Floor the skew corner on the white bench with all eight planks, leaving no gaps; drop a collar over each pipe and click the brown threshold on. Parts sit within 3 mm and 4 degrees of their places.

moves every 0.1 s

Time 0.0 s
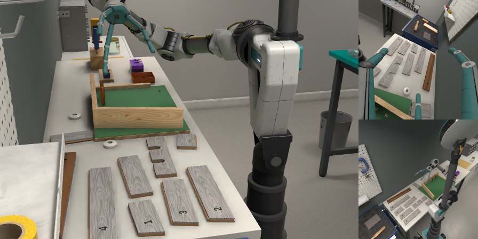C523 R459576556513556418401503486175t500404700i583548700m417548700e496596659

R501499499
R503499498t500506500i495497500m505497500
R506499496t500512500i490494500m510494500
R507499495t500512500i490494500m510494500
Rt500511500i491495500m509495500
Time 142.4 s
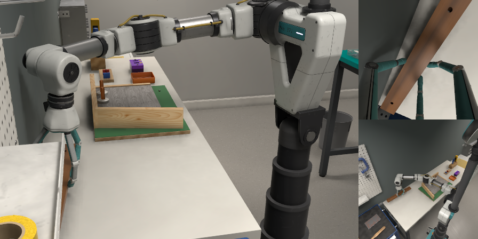C523 R428641486492600499599508514055t500458699i522520698m478519698e477566566

hold
hold
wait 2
Rt500521496i491484496
R502498500
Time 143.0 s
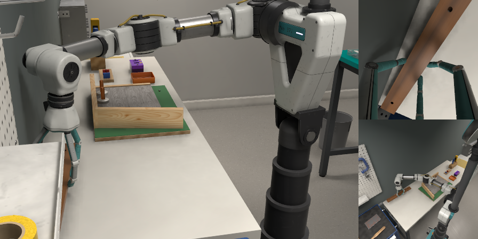C523 R428641486492600499599508514055t500458699i522520698m478519698e477566566

Rm508485496
hold
hold
R505490508
R509481517
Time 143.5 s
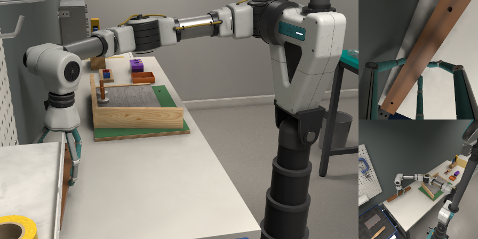C523 R429641487492600499599508514054t500458699i522519698m478519698e476566567

R515468531i491483496m507485497
R520460541
R524457551500499500500
R526460557
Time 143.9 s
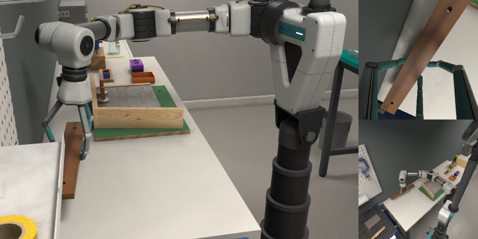C523 R434629499491600499599509514054t500458699i522519698m478519698e473561584

R528465561
R529470563500499499500i492483496m506484497
R530477565
R531483567
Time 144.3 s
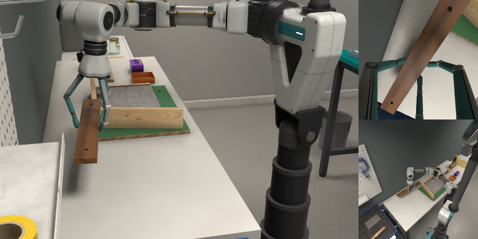C523 R445618524491600498598509515054t500457699i522519698m478518698e474557607

R531488568501499499500
R531493568
R531496569501498499500
R531498569
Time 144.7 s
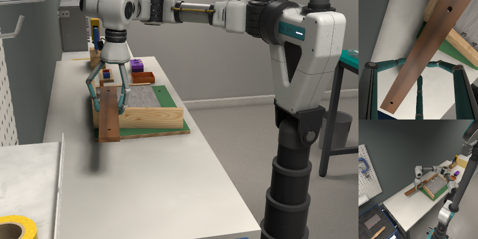C523 R455616548491600498598509517054t500457699i522519698m478518698e481558631

R531498569
R531498568500499499500
R531498568i493483496m505485497
R531498568
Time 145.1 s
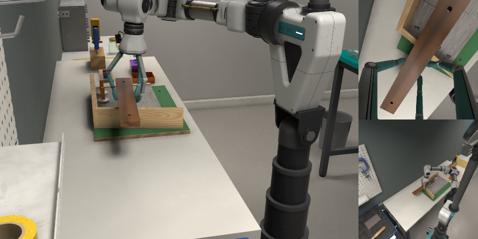C523 R465616572492600497598509518055t500457699i522518698m478518698e496558654

R531498568501499499500
R531498568
R530498568
R530498568500499500500
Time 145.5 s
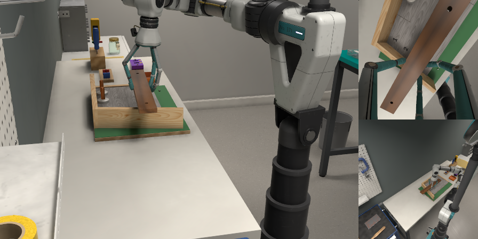C523 R475616596492600498598508519055t500457699i522518698m478518698e518557673

R531498568e585495541
R531498568501499500500e588496534
R531498568501499500500e588498525
R530500567i494483497m504485498e586498517
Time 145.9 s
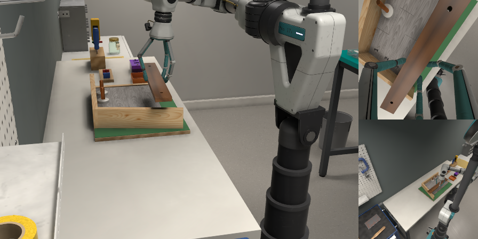C523 R486616620492600498598508520055t500457699i522518698m478518698e547555686

R529510561500499499500e580498510
R526523550e570498505
R518541529e544499501
R510552509e519500500
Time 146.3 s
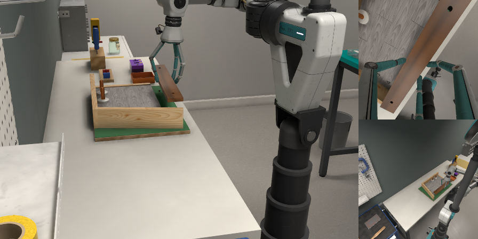C523 R494626636493600497598508521055t500457699i522518698m477518698e571554688

R504549495e501500500
R501538493e495499500
R501521495e497500500
hold
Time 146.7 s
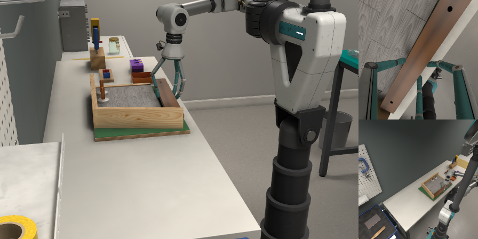C523 R494639635493600498598507521055t500457699i522518698m477518698e571554688

hold
hold
Ri495482496m503485497
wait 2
R500498498
hold
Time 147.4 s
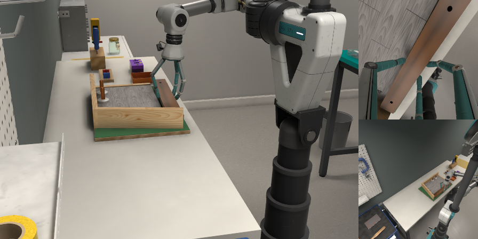C523 R494639634493600498598507521055t500456699i522518698m477517698e570554688

R499498498
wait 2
R501498499
hold
R501500499500499501500
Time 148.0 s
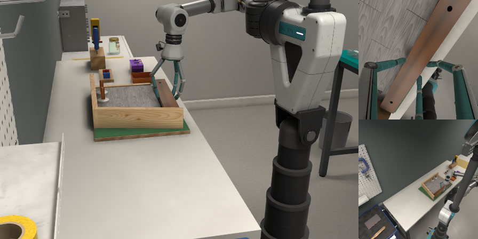C523 R494639634493600498598507521055t500456699i522518698m477517698e570554688

R502505500500498500500
R502508500500498500500
R501510500i496483497
R500508499t500512499i497493499m502493499
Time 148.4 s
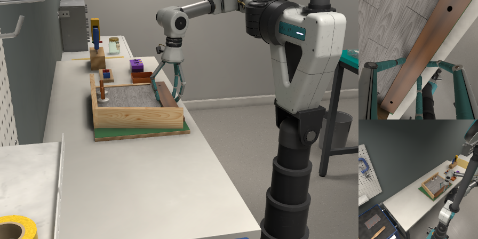C523 R494642634493600497597507522055t500456699i522518698m477517698e570554688

Rt500499500i499500500m500500501
Ri501500500m499500500
Rt500498500i502500500m498500500
Rt500499500i503500500
